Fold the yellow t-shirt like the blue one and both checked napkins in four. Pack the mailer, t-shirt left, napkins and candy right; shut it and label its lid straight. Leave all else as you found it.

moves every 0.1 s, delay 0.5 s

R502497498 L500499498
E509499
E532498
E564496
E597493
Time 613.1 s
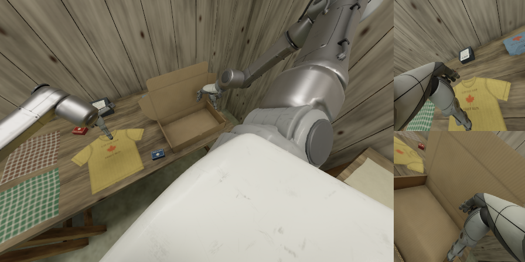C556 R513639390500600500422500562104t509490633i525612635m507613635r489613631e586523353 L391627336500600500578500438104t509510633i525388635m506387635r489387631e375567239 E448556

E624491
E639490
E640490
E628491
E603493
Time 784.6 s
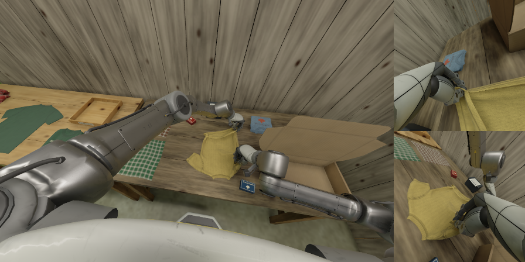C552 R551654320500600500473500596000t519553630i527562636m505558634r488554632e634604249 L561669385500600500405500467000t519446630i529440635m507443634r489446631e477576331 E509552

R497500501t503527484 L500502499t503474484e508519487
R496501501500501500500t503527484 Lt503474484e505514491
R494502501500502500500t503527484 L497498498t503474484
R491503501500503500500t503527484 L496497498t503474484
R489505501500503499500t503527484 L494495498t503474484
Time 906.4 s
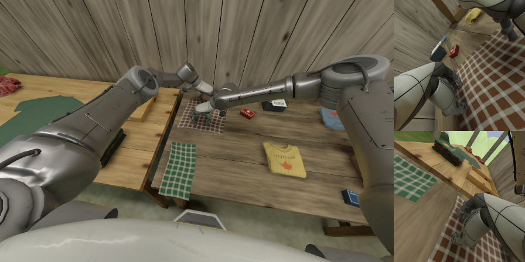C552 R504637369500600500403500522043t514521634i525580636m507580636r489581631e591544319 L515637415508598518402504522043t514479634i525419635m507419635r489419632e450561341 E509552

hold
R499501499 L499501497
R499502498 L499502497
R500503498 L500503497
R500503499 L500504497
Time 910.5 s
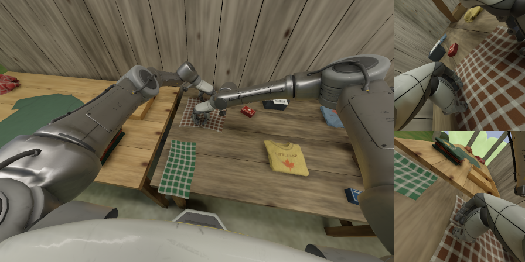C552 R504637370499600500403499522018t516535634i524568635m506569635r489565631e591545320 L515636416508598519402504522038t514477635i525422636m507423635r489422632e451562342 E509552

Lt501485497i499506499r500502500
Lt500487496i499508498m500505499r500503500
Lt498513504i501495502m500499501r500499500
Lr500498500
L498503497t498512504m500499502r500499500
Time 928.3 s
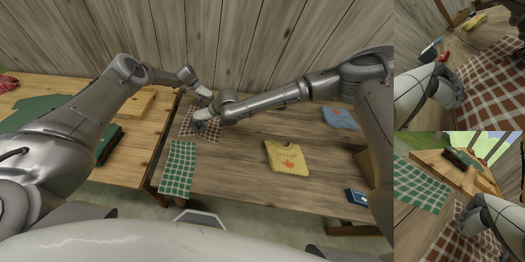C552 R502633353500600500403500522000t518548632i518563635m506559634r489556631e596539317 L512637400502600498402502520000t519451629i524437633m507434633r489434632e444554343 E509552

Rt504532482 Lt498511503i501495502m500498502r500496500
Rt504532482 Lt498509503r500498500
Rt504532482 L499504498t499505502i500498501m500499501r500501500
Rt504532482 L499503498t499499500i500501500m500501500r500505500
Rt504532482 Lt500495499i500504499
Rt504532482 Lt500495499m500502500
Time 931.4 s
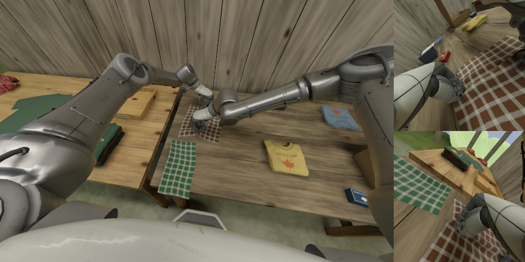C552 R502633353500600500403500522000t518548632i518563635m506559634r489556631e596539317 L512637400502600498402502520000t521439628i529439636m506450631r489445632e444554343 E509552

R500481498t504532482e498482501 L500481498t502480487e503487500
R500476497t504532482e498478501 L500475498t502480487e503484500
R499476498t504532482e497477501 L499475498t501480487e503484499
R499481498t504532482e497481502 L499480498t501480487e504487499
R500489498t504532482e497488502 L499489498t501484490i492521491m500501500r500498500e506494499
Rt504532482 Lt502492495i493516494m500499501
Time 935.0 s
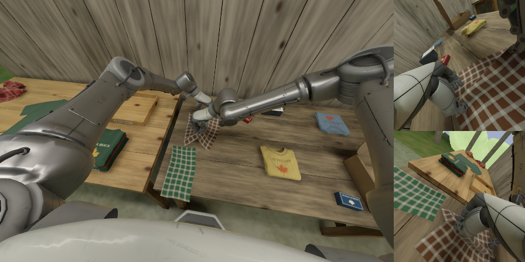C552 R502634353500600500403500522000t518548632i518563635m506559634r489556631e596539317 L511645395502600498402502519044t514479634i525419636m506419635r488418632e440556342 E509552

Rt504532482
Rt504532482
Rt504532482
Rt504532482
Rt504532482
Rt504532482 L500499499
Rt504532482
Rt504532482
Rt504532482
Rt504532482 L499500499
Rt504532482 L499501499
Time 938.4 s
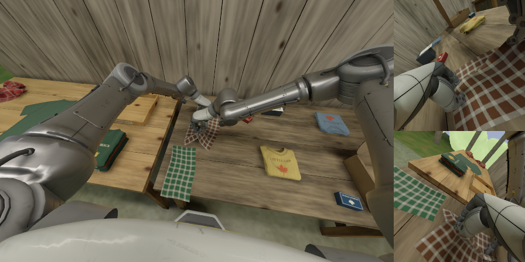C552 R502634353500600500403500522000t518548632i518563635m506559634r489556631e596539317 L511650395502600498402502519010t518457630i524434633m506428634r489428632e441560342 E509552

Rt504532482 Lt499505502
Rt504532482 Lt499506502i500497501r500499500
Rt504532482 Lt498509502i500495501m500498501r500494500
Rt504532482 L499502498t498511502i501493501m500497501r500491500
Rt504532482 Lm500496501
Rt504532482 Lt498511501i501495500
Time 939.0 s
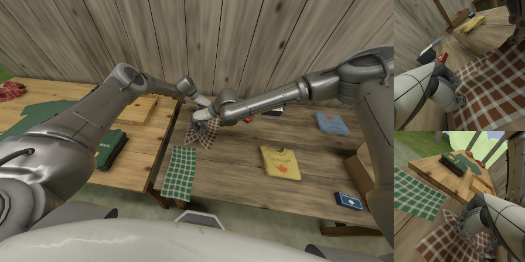C552 R502634353500600500403500522000t518548632i518563635m506559634r489556631e596539317 L511650395502600498402502519015t517462633i524433635m506429634r489434632e441560342 E509552

Rt504532482 Lt498511501i500497500
Rt504532482 L499502498t498511501m500498500
Rt504532482 Lt499505501i500502500m500501500r500501500
Rt504532482 Lt500498500i500502500r500504500
Rt504532482 L499502499t501490498i499506499m500504499r500505500
Rt504532482 Lt501482496i499509498m500505499
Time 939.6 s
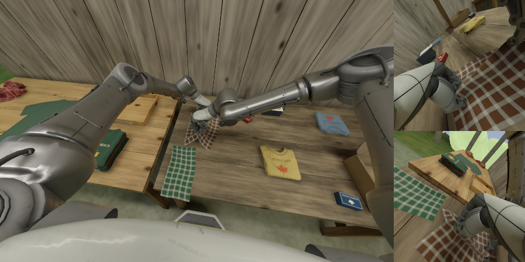C552 R502634353500600500403500522000t518548632i518563635m506559634r489556631e596539317 L511650395502600498402502519026t516468633i525426635m506426635r489425632e441560342 E509552

Rt504532482 L500501498t501481495i499510497m500505498r500502500
Rt504532482 Lt500487496i499508498m500505499r500503500
Rt504532482 Lt499494498m500504499r500503500
Rt504532482 L500500498t499498500i500502500m500503500r500503500
Rt504532482 Lt498502502i500500501m500501501r500503500
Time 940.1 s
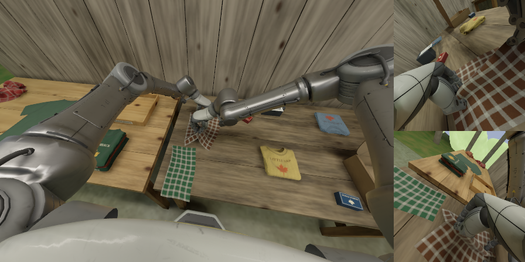C552 R502634353500600500403500522000t518548632i518563635m506559634r489556631e596539317 L511650395501600498402502519026t515469633i525427635m506427635r489429632e441560342 E509552

Rt504532482 L500501498t498505502i501499501r500503500
Rt504532482 Lt498505502r500503499
Rt504532482 Lt498505502i501497501m500500501
Rt504532482 Lt499504501m500499501
Rt504532482 Lt499505501i500497501r500499500
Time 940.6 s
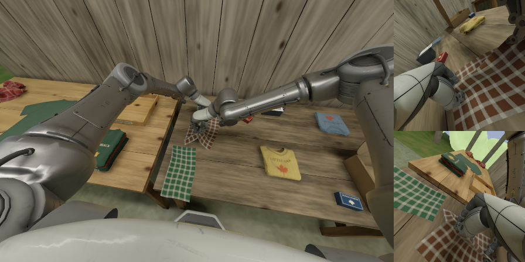C552 R502634353500600500403500522000t518548632i518563635m506559634r489556631e596539317 L511650395502600498402502519001t518453629i524437633m506434633r489433632e441560342 E509552

Rt504532482 Lt498508503i500497502m500498502r500496500
Rt504532482 Lt499504502i500497501m500498501r500499500
Rt504532482 Lt500498500i500501500m500500501r500502500
Rt504532482 Lt500494498i500503499m500502499r500504500
Rt504532482 L499502498t500494498i500504499
Rt504532482 L499501498t500492498i500504499m500502500
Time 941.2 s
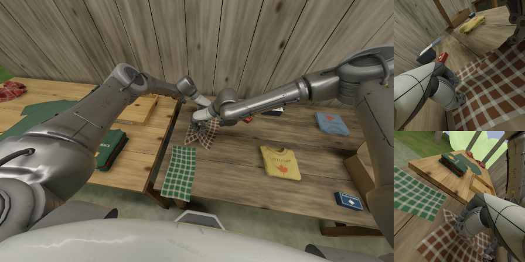C552 R502634353500600500403500522000t518548632i518563635m506559634r489556631e596539317 L511650395502600498402502519007t517459632i524436634m506435634r489436631e441561342 E509552

Rt504532482 Lt500492498i499504499m500502500
Rt504532482 Lt500489496i499506498m500504499r500501500
Rt504532482 L499501498t500488495i499507498m500504499r500502500
Rt504532482 Lt500488495m500504499
Rt504532482 L500502498t500488495i499508498m500504499
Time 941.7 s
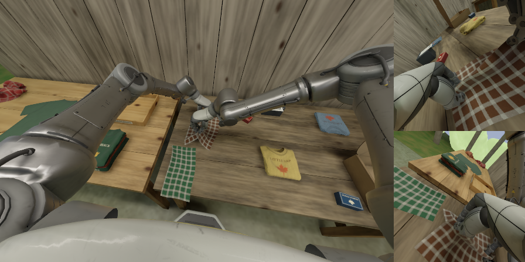C552 R502634353500600500403500522000t518548632i518563635m506559634r489556631e596539317 L511650395502600498402502519002t518455631i524438634m506436634r489438631e441560342 E509552

Rt504532482 Lt501488495i499508497m500504499r500501500
Rt504532482 Lt501487495m500504499
Rt504532482 L499501498t501487495i499508497
Rt504532482 Lt501487495
Rt504532482 L500502498t501487494m499505498r500501500
Rt504532482 Lt501487494
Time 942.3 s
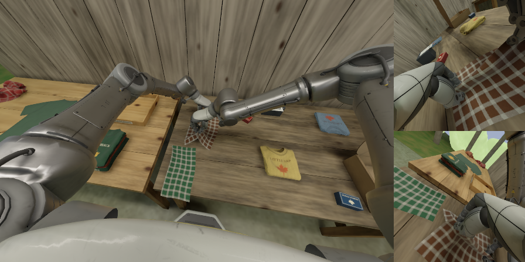C552 R502634353500600500403500522000t518548632i518563635m506559634r489556631e596539317 L511650395502600498402502519000t518454632i524439634m507438634r489440631e441560342 E509552

Rt504532482 Lt501487494
Rt504532482 Lt501487495
Rt504532482 L499501498t501487495m500504499
Rt504532482 Lt501487495
Rt504532482 Lt501487495
Rt504532482 Lt501487494i499509497
Rt504532482 Lt501487494
R501500497t504532482 L500498499t501487494
R502500495500499500500t504532482 L500495499500499501500t501486495
R503500493t504532482 L501490499t501486495
R503500492500498500500t504532482 L501487499t501486494m500505498
R504500491500498500500t504532482 L501485499500499501500t501486494i499510497r500501500
R504500491500498500500t504532482 L501486499500498501500t501486494m500506498
R504500491500498500500t504532482 L502486500t501486494
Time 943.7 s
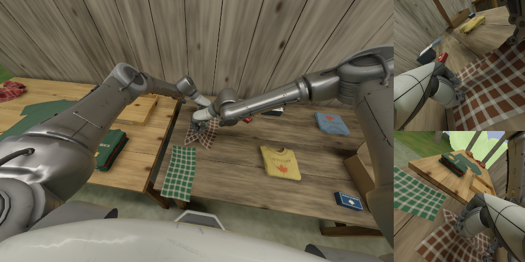C552 R502634353500600500403500522000t518548632i518563635m506559634r489556631e596539317 L511650395502600498402502519000t518454632i524439634m506438634r489441631e441560342 E509552

R504500491t504532482 L501487500t501485494i498510496
R503500492500499500500t504532482 L501489500500499501500t501485494r500501500
R502500494t504532482 L501491500t501485494
R501500496500499500500t504532482 L500494499t501485494
Rt504532482 Lt501485494
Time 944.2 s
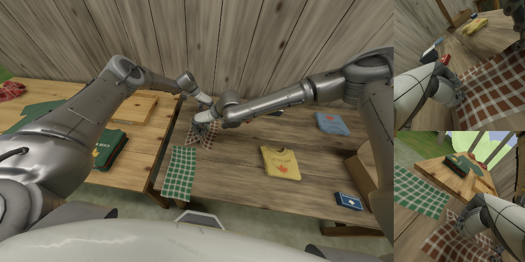C552 R504634349500600500402500519000t518548632i518563635m506559634r489556631e598539316 L511644395500600498401501517000t518453632i525439635m506438635r489442631e440554342 E509552

Rt504532482 L499499500t501485493
Rt504532482 Lt501485493
Rt504532482 Lt501485494
R499498497t504532482 L500498499t501485494
R499493497t504532482e497493501 L500493499t501485494e504498499
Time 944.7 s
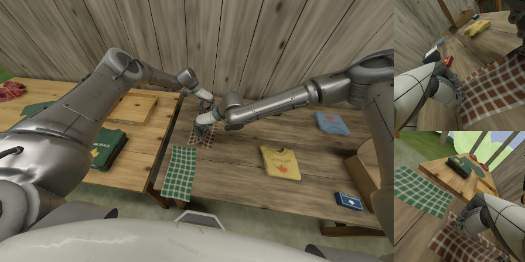C552 R505634347500600500401500517000t518548632i518563635m506559634r489556631e600539315 L512639395499600498401500515000t518453632i525439635m506438635r489443631e440550343 E509552

R499486497t504532482e497485501 L499485500t501485493e504491499
R499479497t504532482e497479501 L499478500t501485493e504485499
R499473497t504532482e497474501 L499473499t501485493e502482500
R499475498t504532482e497476501 L500476499t501485494e503484500
R499480498t504532482e497480501 L500480500t501485494e504488499
R500484498t504532482e498482501 L500484500t501485494e505490499
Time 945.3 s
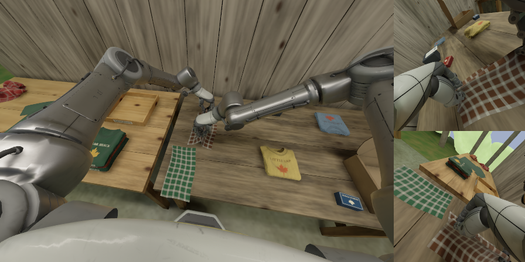C552 R505634347500600500401500517000t518548632i518563635m506559634r489556631e600538314 L512638395499600498401500515000t518453632i525438635m506438635r489443631e440550342 E509552

R500482498t504532482e497481501 L499482500t501485494e504488499
R499484497t504532482e497484502 L499483499t501485493e504489500
R499480497t504532482e498480501 L500480499t501485493e504487499
R499479497t504532482e497480501 L500480499t501485494e505487499
R499479497t504532482e497479501 L500479500t501485494e505486499
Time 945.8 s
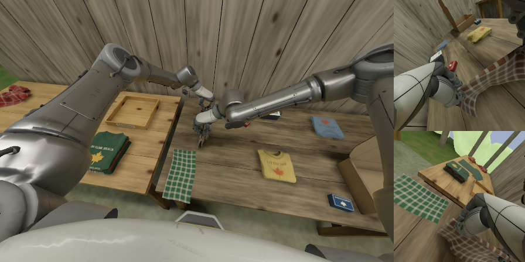C552 R505631347500600500401500517000t518548632i518563635m506559634r489556631e600536315 L512636395499600498401500515000t518453632i525439635m506438635r489443631e439548343 E509552

R499483497t504532482e497483502 L500483500t501485494e504489500
R500485498t504532482e497485502 L500485499t501485493e504491500
R500487498t504532482e497486502 L499487499t501485493e505492500
R499492497t504532482e497491502 L499491500t501485494e506496499
R499497497t504532482 Lt501485494
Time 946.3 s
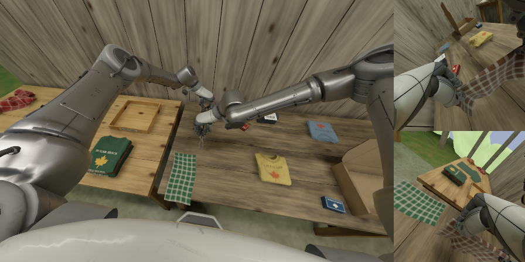C552 R505632347500600500401500517000t518548632i518563635m506559634r489556631e600537314 L512636395499600498401500515000t518453632i525438635m506438635r489443631e439548343 E509552

Rt504532482 Lt501485494
Rt504532482 Lt501485493
Rt504532482 Lt501485493
R499499497t504532482 Lt501485494
Rt504532482 Lt501485494
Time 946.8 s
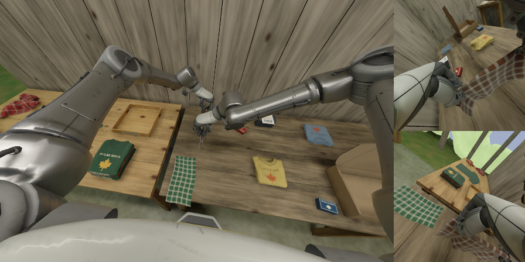C552 R505634347500600500401500517000t518548632i518563635m506559634r489556631e600538314 L512638395499600498401500515000t518453632i525438635m506438635r489443631e440550343 E509552

Rt504532482 Lt501485494
Rt504532482 Lt501485493
Rt504532482 Lt501485493
Rt504532482 Lt501485494
Rt504532482 Lt501485494
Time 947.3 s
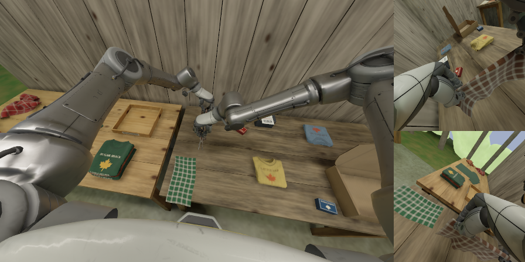C552 R505634347500600500401500517000t518548632i518563635m506559634r489556631e600539314 L512639395499600498401500515000t518453632i525438635m506438635r489443631e440550342 E509552

Rt504532482 Lt501485494
Rt504532482 Lt501485493
Rt504532482 Lt501485493m500506497
Rt504532482 Lt501485494 B497500500
Rt504532482 Lt501485494 B487502500
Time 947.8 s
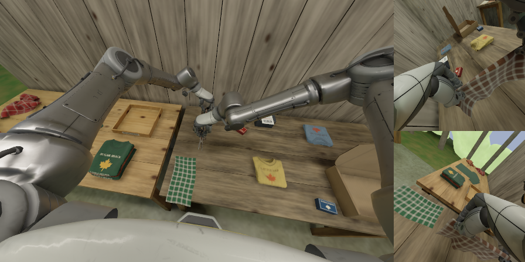C552 R505634347500600500401500517000t518548632i518563635m506559634r489556631e600539314 L512639395499600498401500515000t518453632i525438635m506438635r489443631e440550342 E509552

Rt504532482 Lt501485494 B473504500
Rt504532482 L498496495t501485494 B460506501
Rt504532482 Lt501485494 B450507501
Rt504532482 Lt501485494 B444508501
Rt504532482 Lt501485494 B442508501
Rt504532482 Lt501485494 B446508501
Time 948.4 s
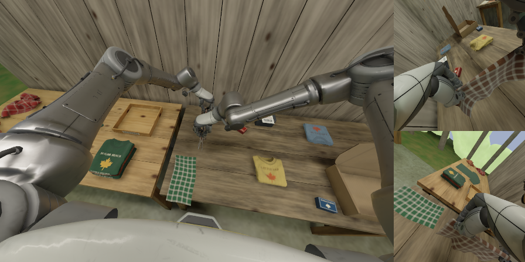C552 R505635346500600500401500517000t518548632i518563635m506559634r489556631e600538314 L511639394499600497401499515000t518453632i525438635m507439635r489443631e439549342 E509552

Rt504532482 Lt501485494 B454507500
Rt504532482 Lt501485494 B466505500
Rt504532482 Lt501485494 B480503500
Rt504532482 Lt501485494
Rt504532482 Lt501485494
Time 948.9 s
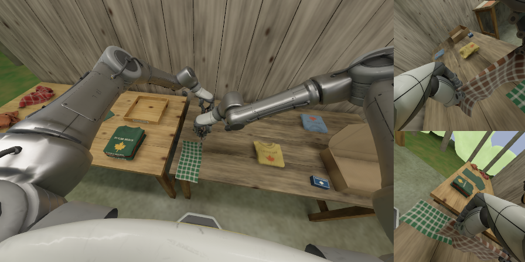C552 R505634347500600501401500517000t518548632i518563635m506559634r489556631e602539318 L512638395499600498401500515000t518453632i525438635m507438635r489443631e441549346 E509552

Rt504532482 Lt501485494
Rt504532482 Lt501485494
Rt504532482 Lt501485494i498512496
Rt504532482 Lt501485494
Rt504532482 Lt501485494
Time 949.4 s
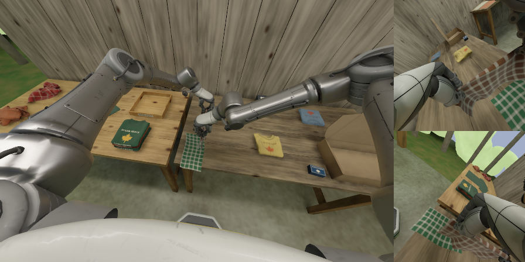C552 R506634348500600500401500517000t518548632i518563635m506559634r489556631e600539316 L512638396499600498401500515000t518453633i525438635m507438635r489443631e441551344 E509552

Rt504532482 Lt501485493m499507497r500501500
Rt504532482 Lt501484493
Rt504532482 Lt501484493
R500499498t504532482 L500498498t501484493
Rt504532482 Lt501484493
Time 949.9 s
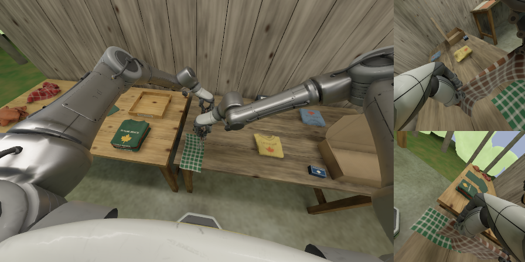C552 R505634347500600500401500517000t518548632i518563635m506559634r489556631e600539315 L512638395499600498401500515000t518453633i524438635m507438635r489443631e440550343 E509552

R499499497t504532482 Lt501484493
Rt504532482 Lt501484493
Rt504532482 Lt501484493
Rt504532482 Lt501484493
Rt504532482 Lt501484493
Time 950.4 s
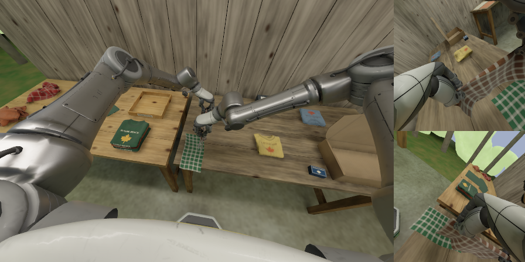C552 R506634347500600500401500517000t518548632i518563635m506559634r489556631e600538314 L512638395499600498401500515000t518453633i524438635m506439635r489444631e440550342 E509552

Rt504532482 Lt501484493
Rt504532482 Lt501484493
Rt504532482 Lt501484493
Rt504532482 Lt501484493
Rt504532482 Lt501484493
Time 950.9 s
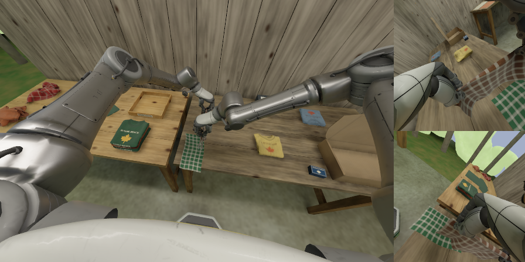C552 R505634347500600500401500517000t518548632i518563635m506559634r489556631e600538314 L512639395499600498401500515000t518453633i524438635m506439635r489444631e440550342 E509552

Rt504532482 Lt501484493
Rt504532482 L499499498t501484493
R500499491t504532482 L500499492t501484493
R500500484t504532482 L500500485t501484493
R500501479t504532482 L500500480t501484493
R501501477t504532482 L501501478t501484493
R501503477t504532482 L501502477t501484493
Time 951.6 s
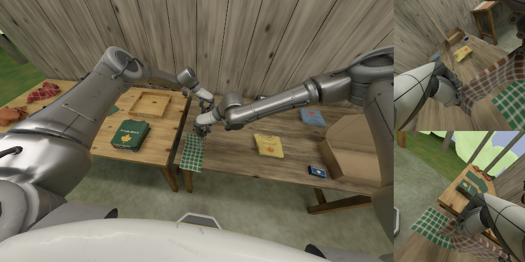C552 R505634347500600500401500517000t518548632i518563635m506559634r489556631e600538314 L512639395499600498401500515000t518453633i524438635m506439635r489444631e440550342 E509552

R501504477t504532482 L501503476t501484493
R502504476500499500500t504532482 L502504476t501484493
R502505476t504532482 L502505477t501484493
R503507478t504532482 L503505478t501484493
R504508480t504532482 L504506479t501484493
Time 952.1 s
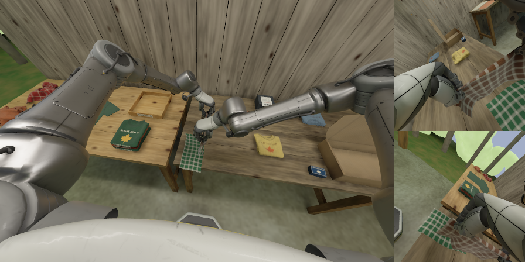C552 R506635338500600500401500517000t518548632i518563635m506559634r489556631e605544312 L512639386499600498401499515000t518453633i524438635m506439635r489444631e435546342 E509552

R505508482t504532482 L504508481t501484493
R505508484t504532482 L505509484t501484493
R506510488t504532482 L506510488t501484493
R507511492t504532482 L506511492t501484493
R508513495499499500500t504532482 L507513495t501484493
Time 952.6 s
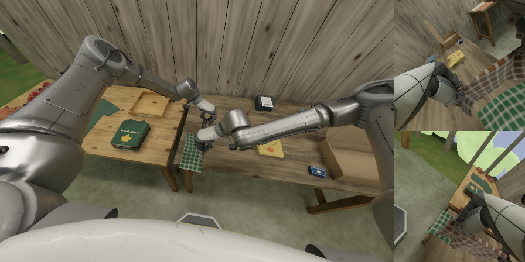C552 R507638327500600501401500516000t518548632i518563635m506559634r489556631e611553308 L514642375499600498401500515000t518453633i524438635m506439635r489444631e431543342 E509552

R508517496t504532482 L508516497t501484493
R509518497500500500500t504532482 L509517498t501484493
R510515497t504532482 L510515497501500501500t501484493
R514512496501500502500t504532482 L513511497501500503500t501484493
R519509496501500504500t504532482 L516508496501500505500t501484493
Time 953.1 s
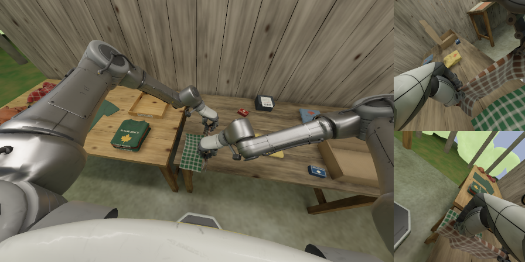C552 R511643321500600500401500516000t518548632i518563635m506559634r489556631e616560304 L516648368499600498401500515000t518453633i524438635m506439635r489444631e431546342 E509552

R522508495501500505500t504532482 L519506496502500507500t501484493
R522508495501500505500t504532482 L520506496502500507500t501484493
R520510496501500505500t504532482 L519509496502500507500t501484493
R518513496500500505500t504532482 L516511496501500507500t501484493
R518514496500500505500t504532482 L516512497501500507500t501484493
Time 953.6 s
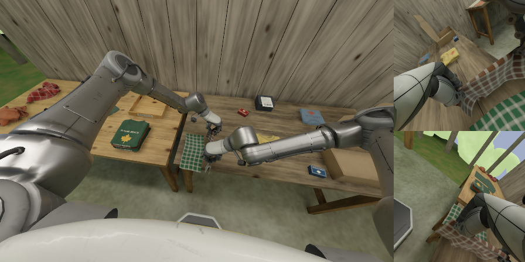C552 R517652320498600501401498516000t518548632i518563635m506559634r489556631e620566300 L523656367496600498401497515000t518453633i524438635m506439635r489444631e439552342 E509552

R518514496501500505500t504532482 L516513497502500507500t501484493
R517515495501500505500t504532482 L516513496502500506500t501484493
R517515495501500504500t504532482 L515511496501500506500t501484493e527515490
R516514496501500504500t504532482 L514510496501500506500t501484493e526518490
R516513496500500504500t504532482 L514510497502500506500t501484493e524521489
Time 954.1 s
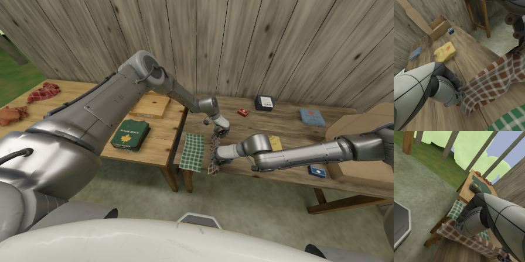C552 R528658318488599502402488515000t518548632i518563635m506559634r489556631e629567290 L532662366483599500403483515000t518453633i524438635m506439635r489444631e457551342 E509552

R515511497500500504500t504532482 L514509497502500506500t501484493e522522488
R515510497501500504500t504532482 L514507497501500505500t501484493e522524488
R514510496501500503500t504532482 L513507496501500505500t501484493e522524487
R514509496500500503500t504532482 L513506496501500505500t501484493e520525485
R513508497500500503500t504532482 L512505497502501505500t501484493e519528484
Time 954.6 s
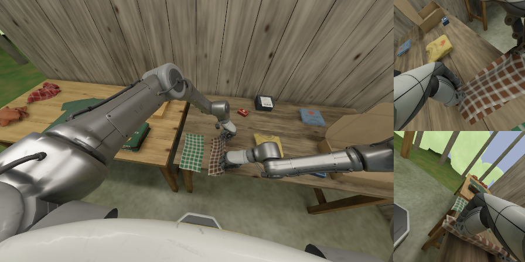C552 R537666317479598504403479515000t518548632i518563635m506559634r489556631e634569283 L540669365471596502405471515000t518453633i524438635m506438635r489444631e473557337 E509552

R512508497501500503500t504532482 L511505497502501504500t501484493
R511508497501500503500t504532482 L510505497501500504500t501484493
R510507496t504532482 L509504497501500504500t501485493
R509506497500500502500t504532482 L506503498501499504500t501485493
R508505497500500502500t504532482 L504501497t501485493e513541471
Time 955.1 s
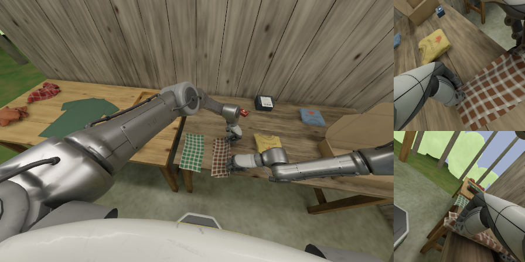C552 R545672316472596504405472515000t518548632i518563635m506559634r489556631e635568281 L548673364461592504409461514000t518453633i524438635m506438635r489444631e484567331 E509552

R504503498t504532482 L502498496501500501500t501484493e508530478
Rt504532482 L498497497t501484494
R499499499500500500500t504532482 Lt501484494
Rt504532482 Lt501484493
Rt504532482 Lt501485493
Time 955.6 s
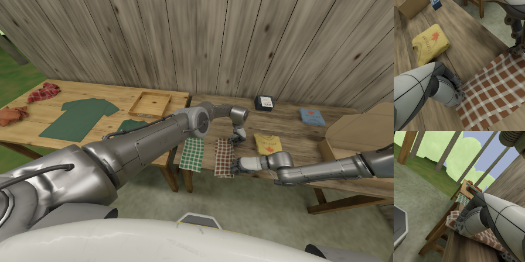C552 R551676315467594505407467515000t518548632i518563635m506559634r489556631e636568280 L553676363454589505412454514000t518453632i524438635m506439635r489444631e493582320 E509552

Rt504532482 Lt501484493
Rt504532482 Lt501484493
Rt504532482 Lt501484493
Rt503529484i503477490m500492496 L496497497500500499500t501486495i499511496m500506498e499496505
Rt501515493i505486495m500496498r500503500 Lt500495498i499507498m500504499r500497500e497489509
R499499499t498495501i502497499m500503501r500507500 L497496497500500498500t499506501i500500499m500499500r500493500
R500499499t498487502i498504500m500505501r500509500 L498496497500501498500t498511502i500497500m500497500r500491500
Rt498488503i499502500r500505500 L499496497499501498500i501498500m500498499r500495500e498503498
